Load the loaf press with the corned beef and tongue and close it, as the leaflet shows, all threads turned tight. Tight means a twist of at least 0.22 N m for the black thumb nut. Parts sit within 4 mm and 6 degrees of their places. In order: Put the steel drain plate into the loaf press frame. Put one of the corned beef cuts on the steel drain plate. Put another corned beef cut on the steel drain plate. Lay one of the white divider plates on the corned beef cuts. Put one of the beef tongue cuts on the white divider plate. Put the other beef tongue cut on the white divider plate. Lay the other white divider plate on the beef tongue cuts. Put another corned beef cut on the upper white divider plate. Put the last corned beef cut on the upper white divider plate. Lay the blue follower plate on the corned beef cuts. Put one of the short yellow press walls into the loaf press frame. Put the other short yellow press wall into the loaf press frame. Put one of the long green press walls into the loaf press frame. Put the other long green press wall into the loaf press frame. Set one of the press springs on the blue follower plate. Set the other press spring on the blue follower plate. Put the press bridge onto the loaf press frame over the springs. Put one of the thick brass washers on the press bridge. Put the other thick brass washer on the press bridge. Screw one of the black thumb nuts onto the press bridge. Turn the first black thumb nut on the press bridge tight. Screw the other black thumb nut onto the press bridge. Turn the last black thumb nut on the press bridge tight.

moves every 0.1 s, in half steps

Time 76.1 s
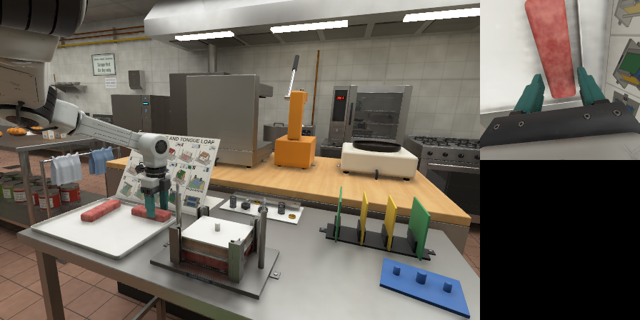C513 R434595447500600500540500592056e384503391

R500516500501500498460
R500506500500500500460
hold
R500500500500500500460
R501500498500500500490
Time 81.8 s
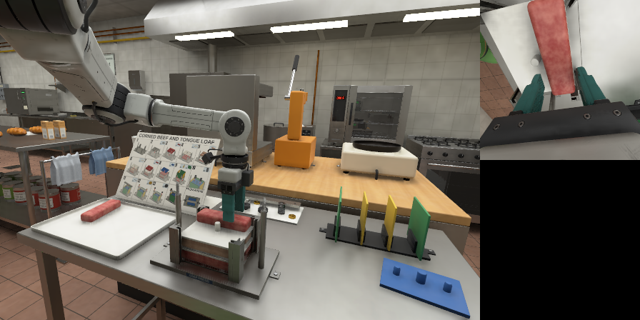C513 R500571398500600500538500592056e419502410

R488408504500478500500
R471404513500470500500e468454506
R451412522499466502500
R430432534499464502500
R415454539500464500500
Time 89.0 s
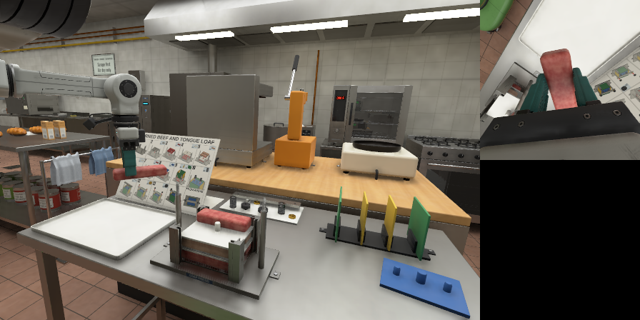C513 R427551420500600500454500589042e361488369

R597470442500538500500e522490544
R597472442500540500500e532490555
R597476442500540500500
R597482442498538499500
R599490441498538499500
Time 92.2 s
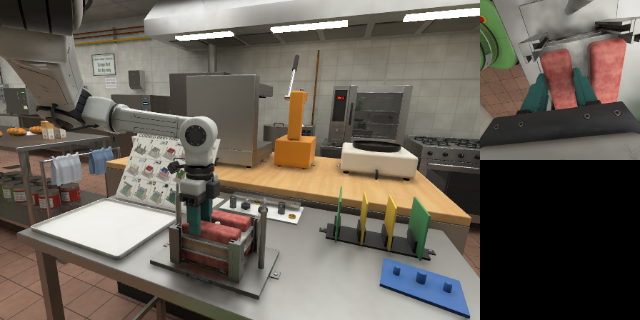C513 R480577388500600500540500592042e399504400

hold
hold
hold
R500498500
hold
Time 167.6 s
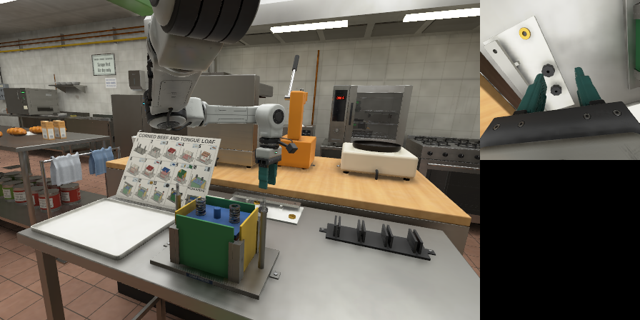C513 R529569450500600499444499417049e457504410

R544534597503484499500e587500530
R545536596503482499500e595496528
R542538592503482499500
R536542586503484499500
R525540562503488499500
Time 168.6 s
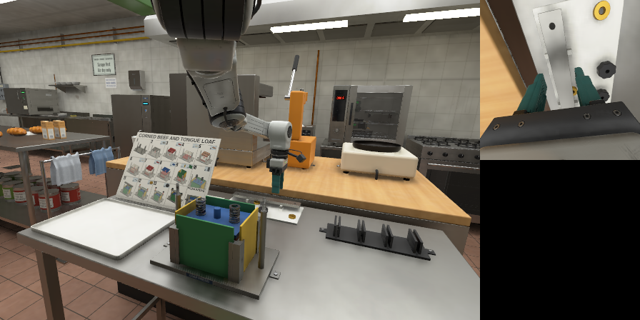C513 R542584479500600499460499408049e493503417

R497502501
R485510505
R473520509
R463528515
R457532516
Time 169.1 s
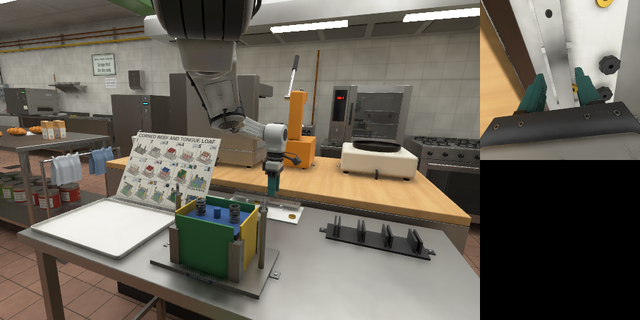C513 R538587481500600499460499408049e493504416

R463534515
R472532511502502501500
R486530508
R493526503500500500460
R500516500501500498460
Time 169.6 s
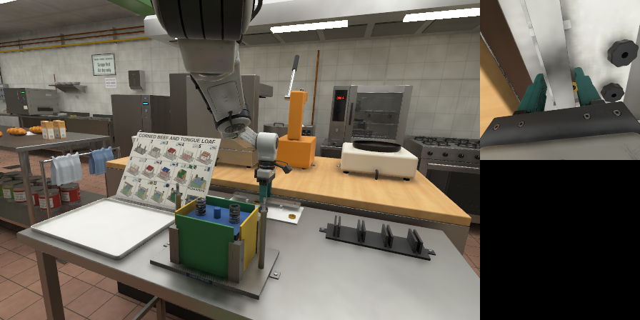C513 R531596484500600499460499408049e497506415

R500506500501500498460
R498502499
hold
R500500500499500502460
R500500500500500500464
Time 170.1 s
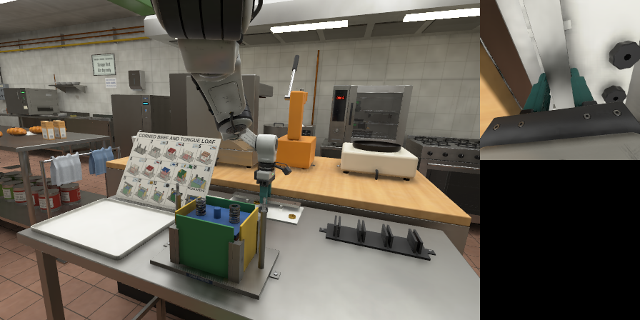C513 R531597484500600500460500408036e498507415

hold
hold
hold
hold
R500478500
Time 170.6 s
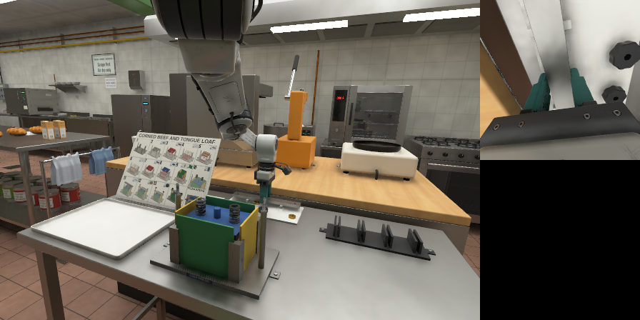C513 R531597484501600500460500408036e498507415

R498456496
R491442480e419492506
R484440462500500500500
R476444448
R469440432
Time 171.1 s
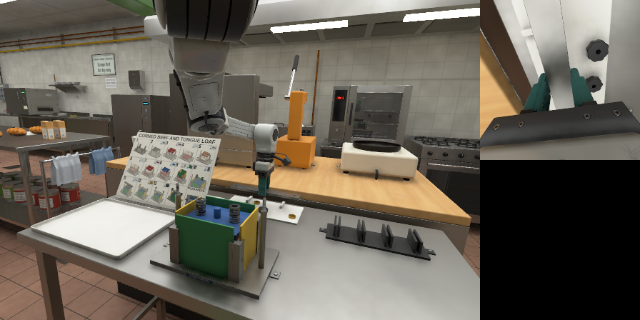C513 R528585477500600501460501408036e477506415

R461442415e388502471
R456442407e391500463
R457444406e404498462
R458446404e412496460
R456448403e419494457
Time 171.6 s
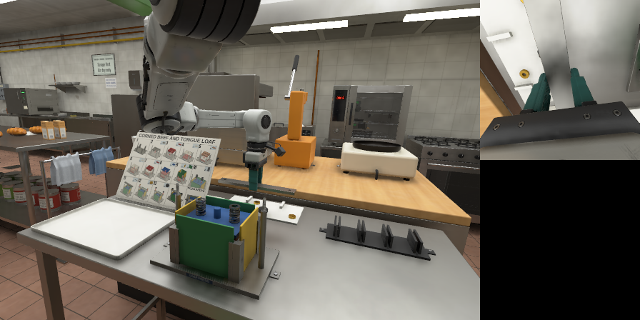C513 R517572453500600501460501408036e450507405

R456448403e423496453
R455448404e429494452
R456450403e432492451
R456452403e435490449
R455454402e439490446
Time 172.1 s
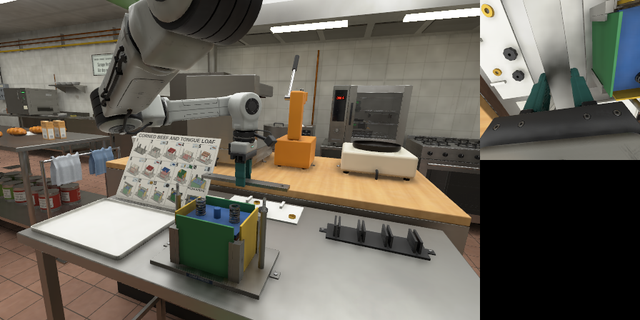C513 R506560428500600501460501408036e431505392

R455452402e441490443
R455454402e443488439
R456458403498502499500e441464443
R455466402e441452443
R458476408e449464438
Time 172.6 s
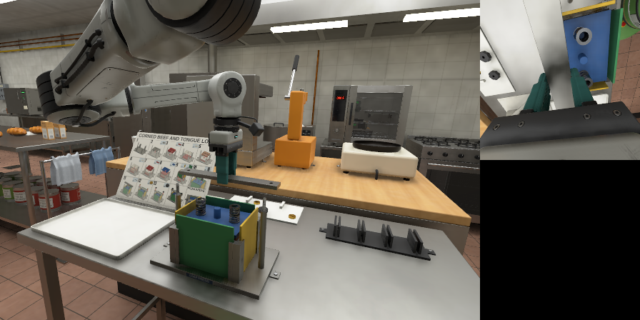C513 R494550402500600500459501409036e415499376

R472496438e469490448
R487512468e487504468
R496512488e496506488
Re499502497
hold
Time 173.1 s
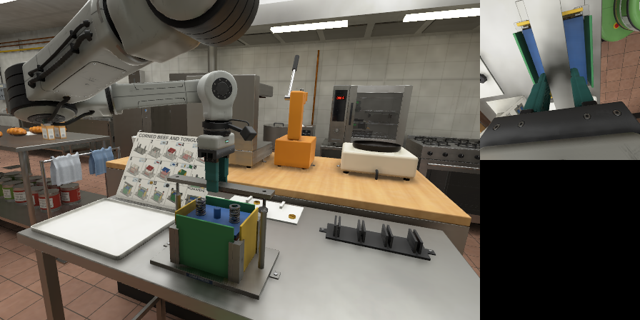C513 R490552393501600500459500409036e411499368

hold
R500500500
R500504500
R500506500
R500510500
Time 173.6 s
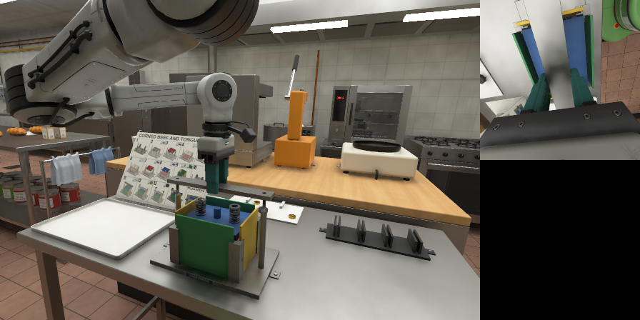C513 R490553393501600500459500409036e411500367

R500522500
R498534499
R498534499
R500524500e503506502
R501526498e503506502
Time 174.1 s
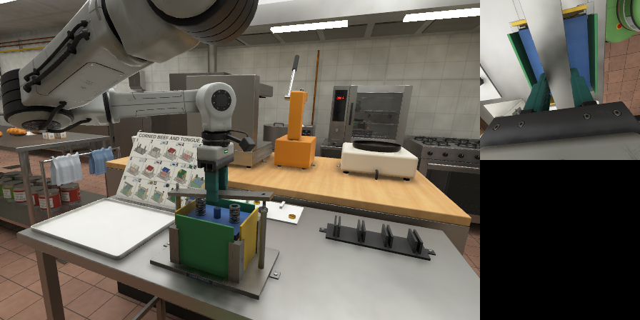C513 R490558393501600501459501409036e411502365

Re503508499
hold
hold
R500506500
R500492500
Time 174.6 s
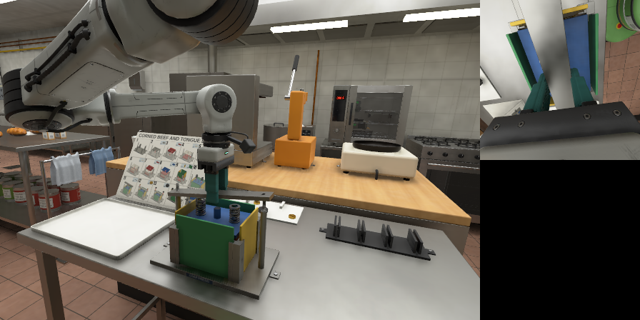C513 R490559393501600500459501409036e411502366

R500476500
R501460498
R501460498
R500468500
R500480500
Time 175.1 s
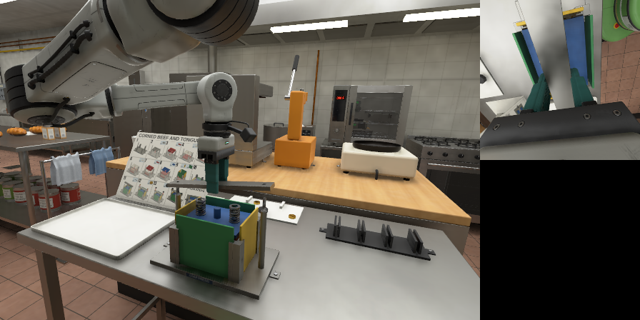C513 R490552393501600500459500409036e411499368

hold
hold
R498496499504500512500e511488532
R498498499510500522500e523468566
R500498500512500526500e531456583
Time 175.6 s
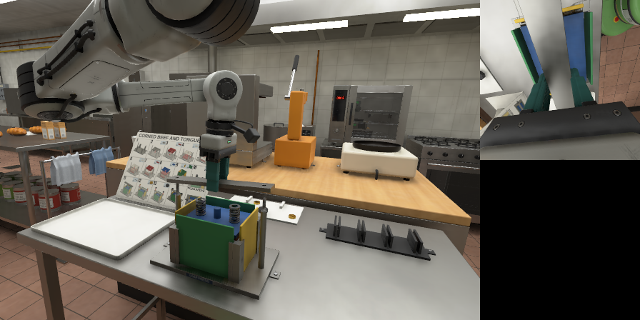C513 R490552393492600503459500409036e413496374

R500498500511500523500
R500496500508502514500e523484542
R500496500
R500502500500500500500
R501510498
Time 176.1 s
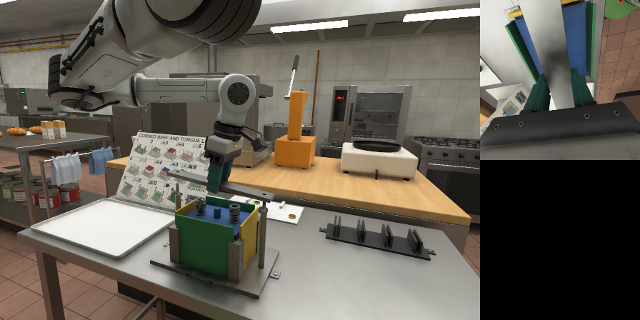C513 R489553393482598509459500409036e418492384

R501524498
R500536500501500503500
R498534499
R499528497
R502514497
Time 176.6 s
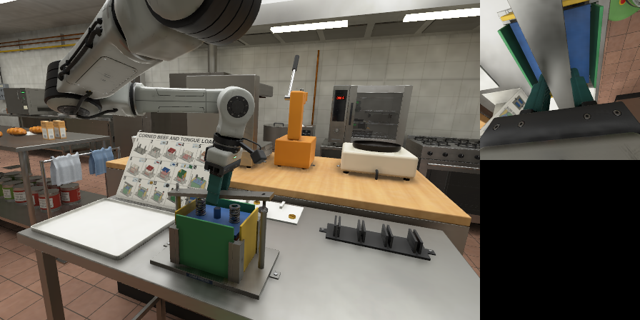C513 R489559393482598509459501409036e418496382

hold
hold
R502500497
R502486497e502490508
R502470497e501482510
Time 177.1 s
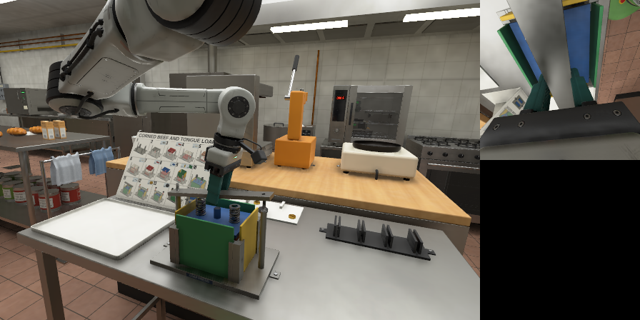C513 R489559393481598509459500409036e418496382

R502456497e500476512
R503458499e502472515
R503466499e506470518
Re502476513
hold
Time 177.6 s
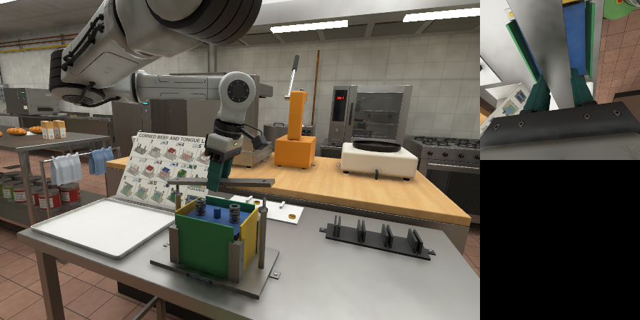C513 R489551393481598509459500409036e418489385

R501494498
hold
hold
R499502502502498508500
R498506503505498515500
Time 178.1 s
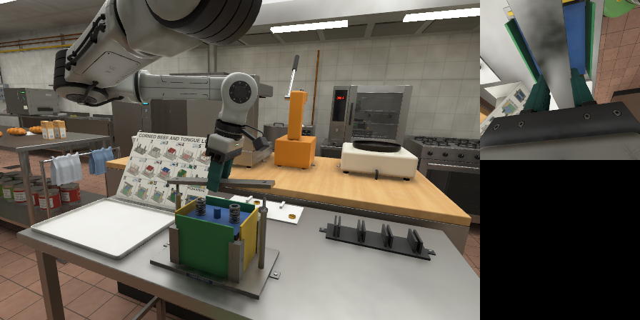C513 R489552393478597509460500408036e419489387

R498508503507498516500e532498539
R498506503508498514500e531492538
R499502502
R502498501502500504500
hold
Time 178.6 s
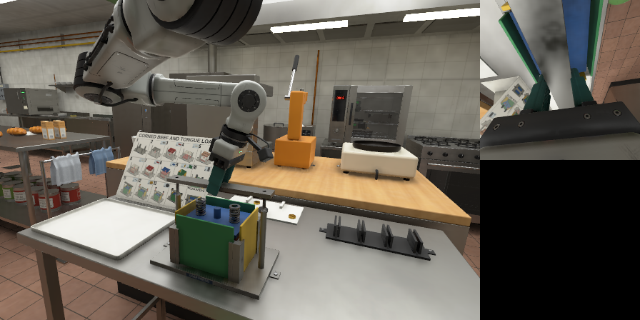C513 R489554394469594513461500408036e425489394

hold
R499498497e501494503
R499502497e499496502
R500506500e498504499
R500512500e499508497
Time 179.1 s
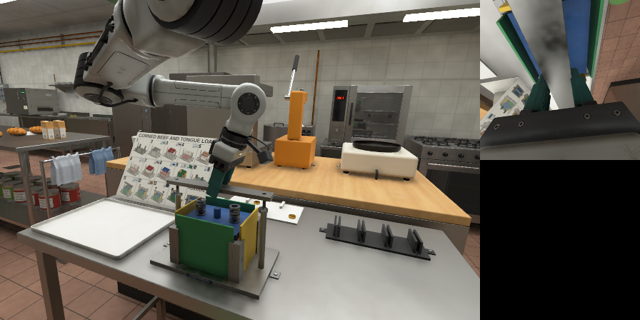C513 R489555394469594513461500408036e425489394

R501524498e501512498
R500536500e500516496
R500532500e502516497
R500520500e502512497
R500508500e501506498
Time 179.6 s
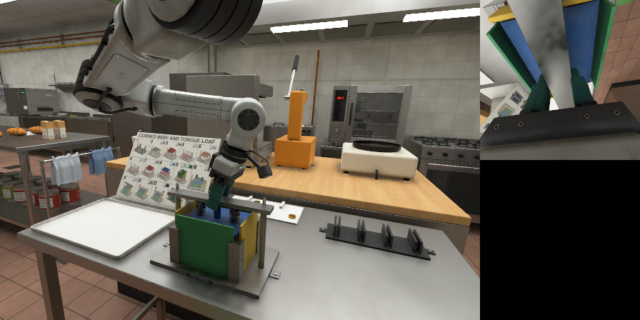C513 R489563394469594513461500408036e426493393

hold
hold
R498504499500500500512
hold
hold
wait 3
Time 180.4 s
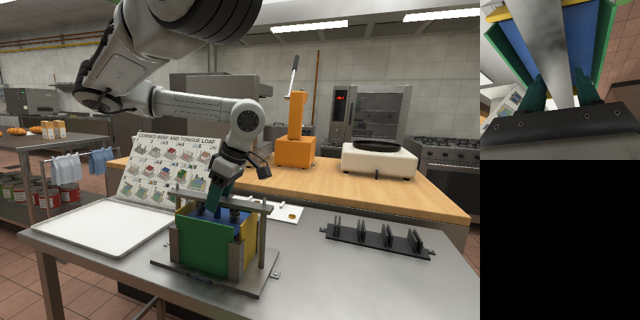C513 R489564394469594513461500408048e425494392

R501486498
R500466500
R511448509498502499489e504472517
R528440527498504496500e518462532
R550458545494506494500e537452551
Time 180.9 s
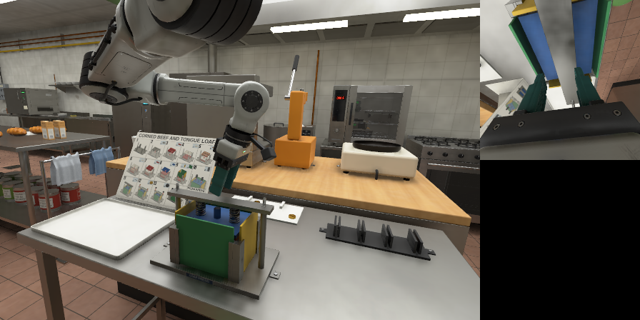C513 R493553397471595512459500409046e427488396

R569492564494506491500e555470555
R580522573494508491500e559502548
R582536574495510490500e561524538
R580542573495510490500e557526533
R580546573495508490500e558530528
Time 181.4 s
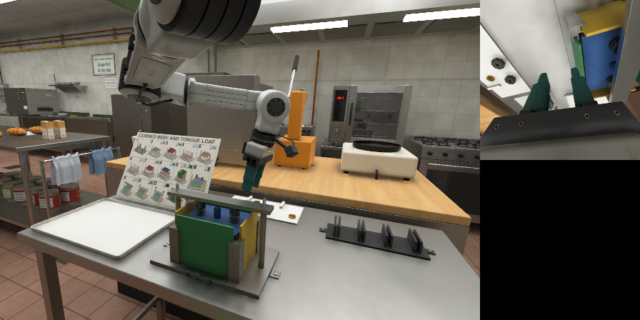C513 R513560416480598508452497412037e442488408

R581548571496508488500e560532525
R579550570496510488500e561546516
R576550570495510490500
R576552570495508490500
R577554569496508488500
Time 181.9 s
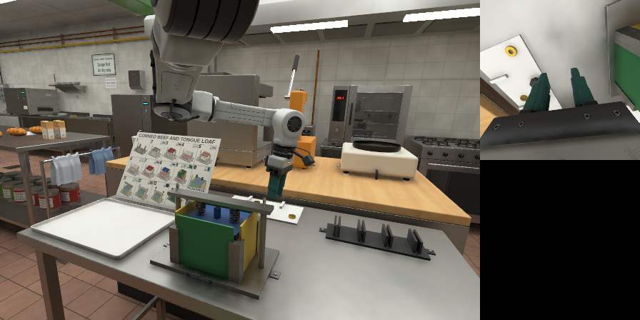C513 R534573435489599503445497416037e459498413

R576556568496510488500
R572558566497510489500e575528508
R569560564497508489500e577522508
R557558552497506489500
R537548535498506492500
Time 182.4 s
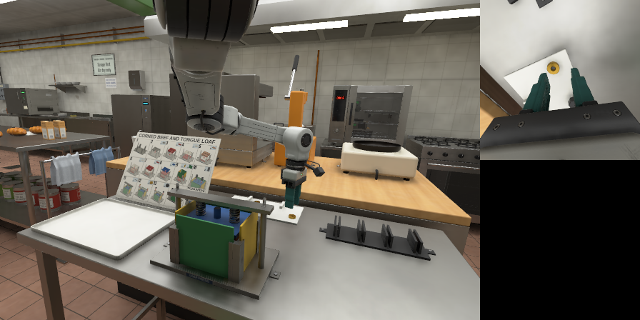C513 R551588450498600499440498420037e480506415

R518534516500504496500
R506516506
R502504501
hold
hold
R496516502
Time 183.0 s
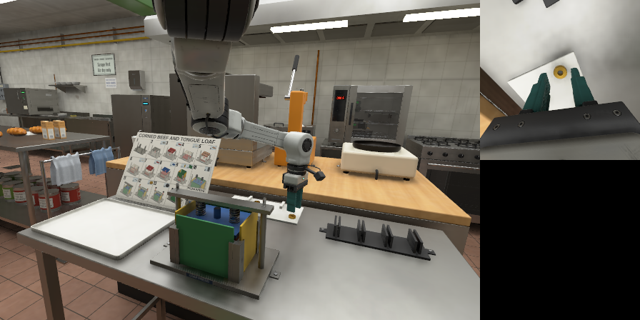C513 R553591452500600500438500421037e483508415

R492532505
R495538504
R499530502501500498463
R500518500
R497508501
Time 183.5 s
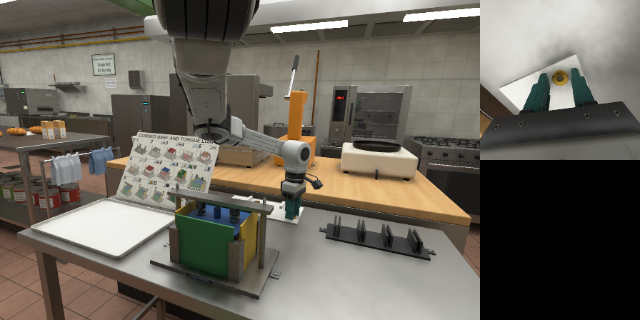C513 R552598452500600500438500421037e485512413

hold
hold
hold
hold
hold
hold
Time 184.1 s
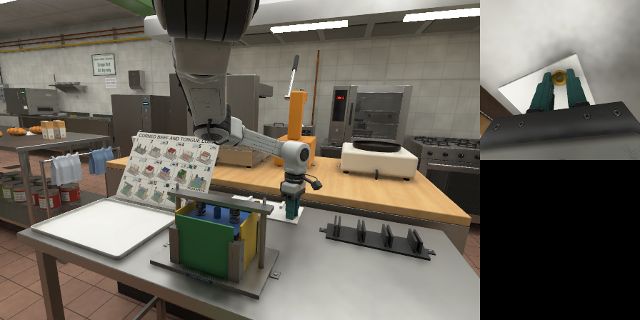C513 R552599453500600500438500421024e485512413

R501478498
R497456493500502500500
R487434475500504500500e459468513
R479426454499506502500
R469426436499508502500
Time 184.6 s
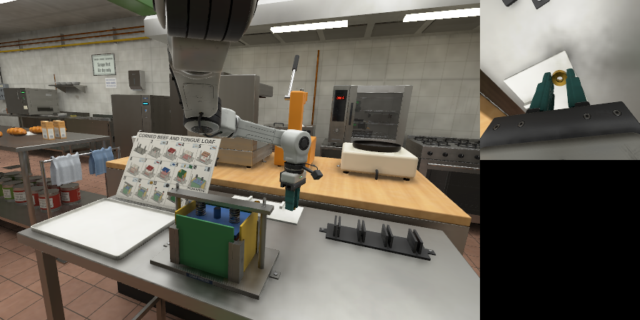C513 R550587448500600501436501423024e477506414

R463432426497510501500
R460436419497508501500e430476492
R461440415497508501500e435474491
R459442414499508502500e439476488
R457444413500510500500e443478486
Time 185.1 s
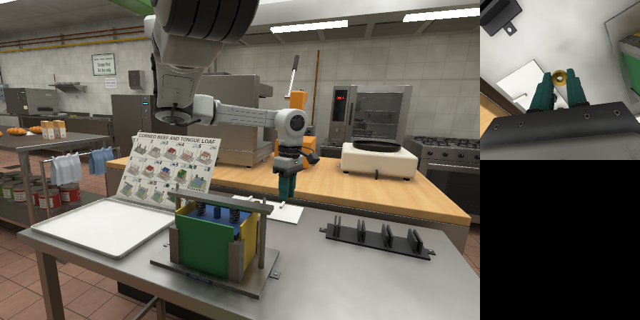C513 R540570427500600501430501428024e459501412

R457446413497510501500e446480485
R458448411497508501500e450478486
R458450411499508502500
R457452410499508502500
R457452410497508501500
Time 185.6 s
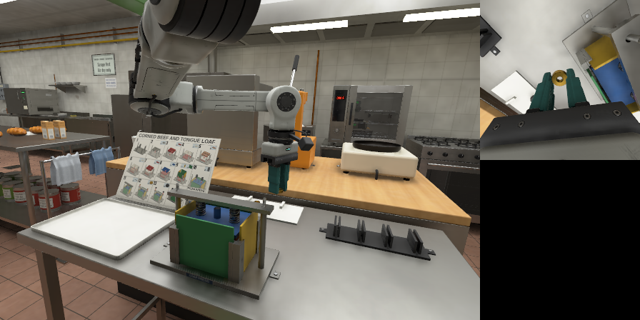C513 R528557404500600501425501434024e446495408

R457454410498508499500e464482482
R457462410500508500500
R460474417499508502500
R473496441497506501500
R487516468
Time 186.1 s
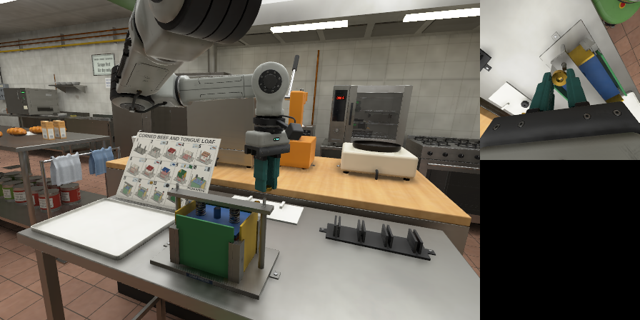C513 R518549383501600500421501439024e438494403

R494516487500502500500
hold
R500500500
hold
hold
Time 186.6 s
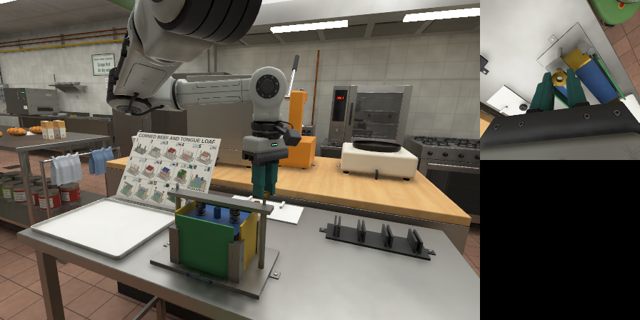C513 R517551381501600500420501440024e437495402

hold
R501502498
R501504498
R500508500
R500514500
R500522500
